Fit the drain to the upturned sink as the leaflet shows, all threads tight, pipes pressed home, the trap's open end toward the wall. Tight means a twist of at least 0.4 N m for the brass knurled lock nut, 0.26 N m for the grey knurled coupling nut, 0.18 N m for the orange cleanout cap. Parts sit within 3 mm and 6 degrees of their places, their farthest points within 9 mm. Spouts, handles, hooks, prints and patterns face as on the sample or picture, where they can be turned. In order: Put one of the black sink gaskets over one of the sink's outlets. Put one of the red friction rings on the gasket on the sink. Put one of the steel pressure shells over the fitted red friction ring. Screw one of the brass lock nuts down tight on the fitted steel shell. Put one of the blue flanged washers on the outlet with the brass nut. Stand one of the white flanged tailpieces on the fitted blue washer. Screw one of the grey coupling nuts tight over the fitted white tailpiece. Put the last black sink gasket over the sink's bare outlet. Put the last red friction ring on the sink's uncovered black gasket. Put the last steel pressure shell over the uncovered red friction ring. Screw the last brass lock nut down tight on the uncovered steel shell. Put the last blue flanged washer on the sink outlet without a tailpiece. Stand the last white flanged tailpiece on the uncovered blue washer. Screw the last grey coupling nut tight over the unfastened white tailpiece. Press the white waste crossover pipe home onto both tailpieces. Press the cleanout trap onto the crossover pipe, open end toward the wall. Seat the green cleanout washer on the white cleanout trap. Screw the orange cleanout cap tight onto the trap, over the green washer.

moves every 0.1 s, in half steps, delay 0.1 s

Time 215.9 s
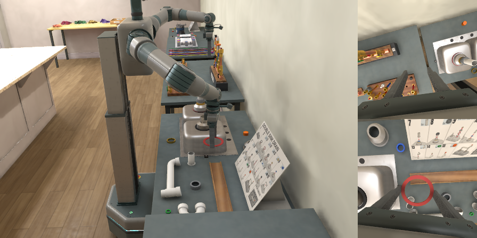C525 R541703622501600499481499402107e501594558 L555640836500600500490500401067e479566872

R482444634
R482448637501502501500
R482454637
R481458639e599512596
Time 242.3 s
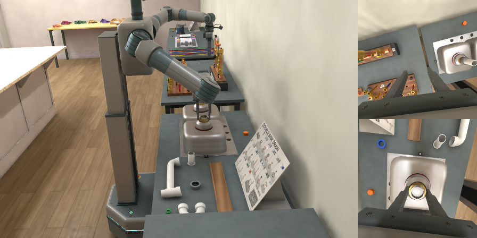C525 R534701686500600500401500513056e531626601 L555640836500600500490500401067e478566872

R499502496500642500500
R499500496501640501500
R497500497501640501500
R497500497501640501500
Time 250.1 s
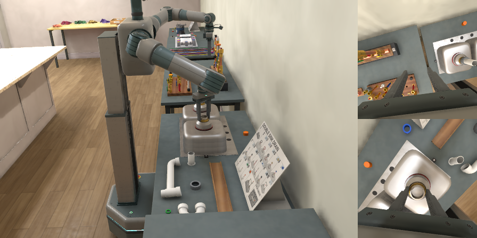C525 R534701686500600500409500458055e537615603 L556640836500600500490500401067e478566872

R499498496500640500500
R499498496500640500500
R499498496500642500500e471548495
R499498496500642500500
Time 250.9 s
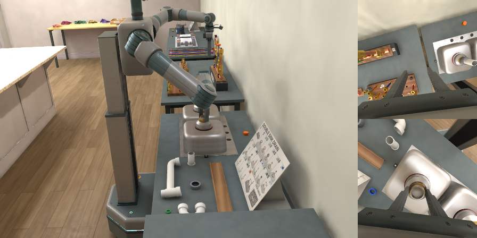C525 R534701686500600500462500593055e526633601 L556640836500600500490500401067e478566872

R497498497500642500500e464550508
R497498497500642500500
R497498497500642500500
R497498497500640500500
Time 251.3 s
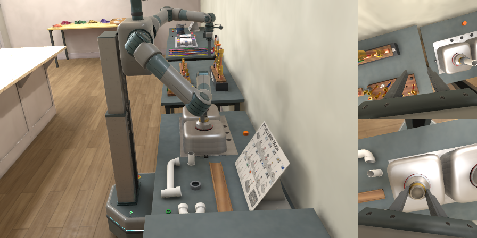C525 R534701686500600500541500591055e520642602 L556640836500600500490500401067e478566872

R497498497500628500500
R497498497500608500500
R497498497500576500500
R497498497500542500500
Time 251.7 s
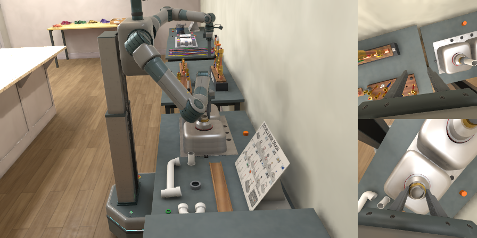C525 R534701685500600500592500540055e513651604 L555640836500600500490500401067e478566872

R497498497500518500500
hold
hold
hold
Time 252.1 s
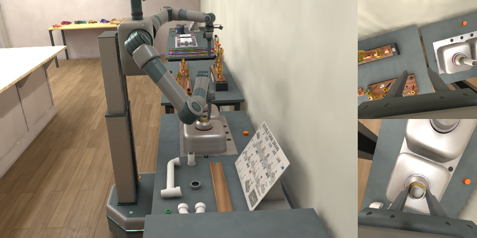C525 R534701685500600500598500522055e511653605 L556640836500600500490500401067e478566872

R499498499500498500512
hold
hold
R497498500500500500500
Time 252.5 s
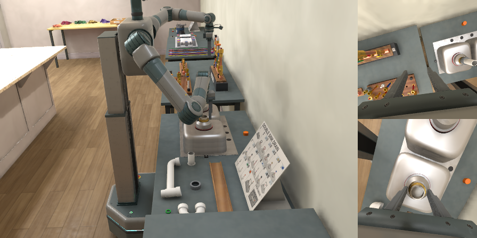C525 R534701685500600500598500522067e511653605 L555640836500600500490500401067e479566872

R497498500500496500500
R497498500500478500500
R499500499500452500500e523474490
R499500499500416500500
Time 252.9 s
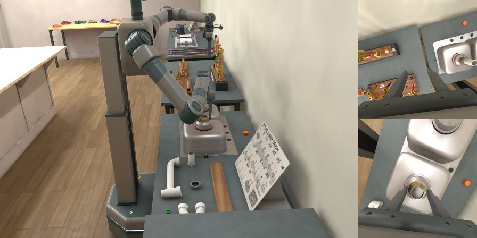C525 R534701686500600500596500528067e511653606 L556640836500600500490500401067e479566872

R497500497500388500500
R497498497500368500500
R497498497500360500500
R499498499500358500500
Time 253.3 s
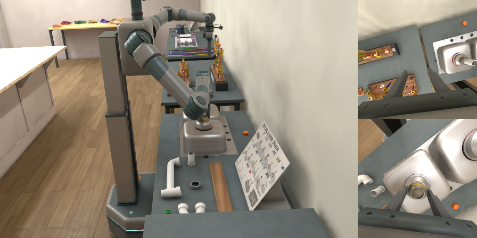C525 R534701685500600500561500579067e517646603 L556640836500600500490500401067e478566872

R497498497501358501500e543440490
R497498497501358501500
R497498497501358501500
R497498497500358500500
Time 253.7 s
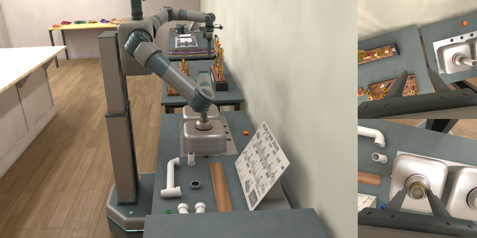C525 R534701685500600500485500599067e524636601 L556640836500600500490500401067e478566872

R499498499500358500500e540442502
R499498499500358500500
R499498499501358501500
R499498499501358501500
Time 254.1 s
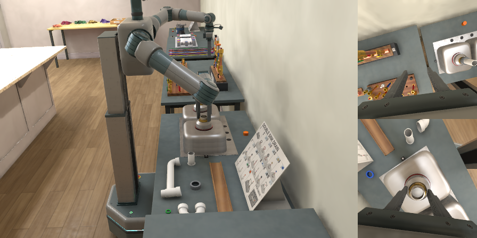C525 R534701685500600500418500557067e530627601 L555640836500600500490500401067e478566872

R499498499501358501500
R499498499500358500500e533444513
R497498497500358500500
R497498497500358500500
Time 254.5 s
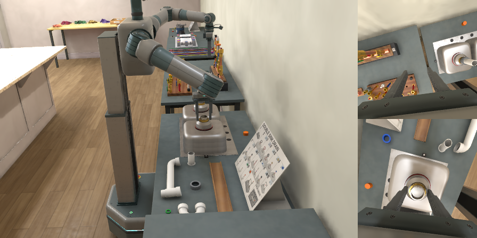C525 R534701685500600500402500479067e535618602 L555640836500600500490500401067e478566872

R497498497500358500500
R499498499500358500500e530444521
R499498499500358500500
R499498499500358500500
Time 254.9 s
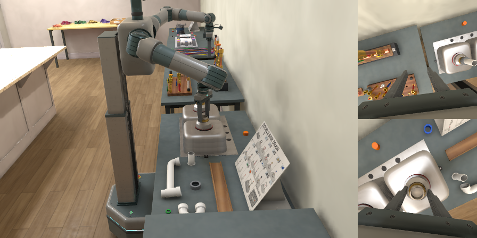C525 R534701685500600500448500414067e540610604 L555640836500600500490500401067e478565872

R499498499500358500500
R499498499500358500500e528440531
R497498497500358500500
R497498497499358501500
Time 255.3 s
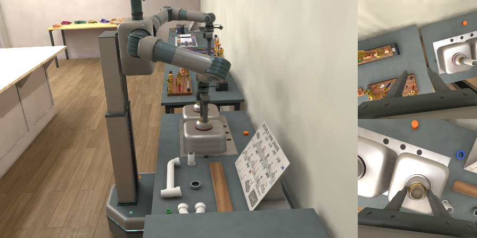C525 R534701685500600500527500404067e545600608 L555640836500600500490500401067e478565872

R497498497500358500500
R499498499500358500500
R499498499500362500500e522440545
R499498499499382499500
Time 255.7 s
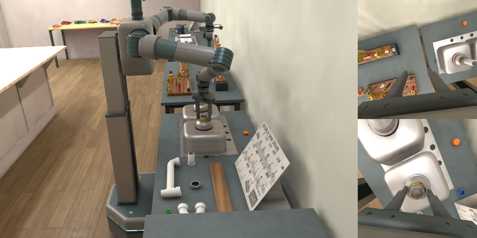C525 R534701685500600500588500453067e549591613 L556640836500600500490500401067e478566872

R499498499499406499500
R497498497500442500500
hold
hold
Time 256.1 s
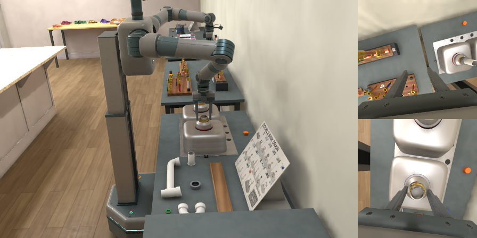C525 R534701686500600500600500502067e551583620 L556640836500600500490500401067e478566872

hold
hold
hold
R499500499500500500460
R499500499500500500460
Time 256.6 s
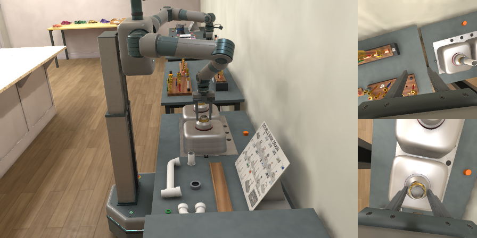C525 R534701685500600500600500504067e551583620 L556640836500600500490500401067e478566872

R499500499500500500490
R499500499500500500490
R499500499500512500490
R499500499500534500500
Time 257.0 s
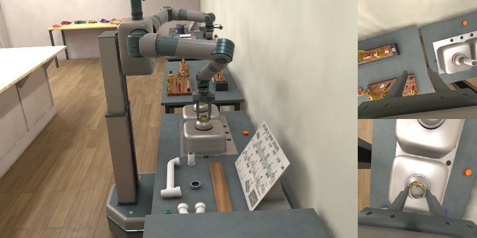C525 R534701685500600500600500504056e551583620 L555640836500600500490500401067e478566872

R499500499500566500500
R499500499500600500500
R499500499500626500500
R499500499500640500500e480556464
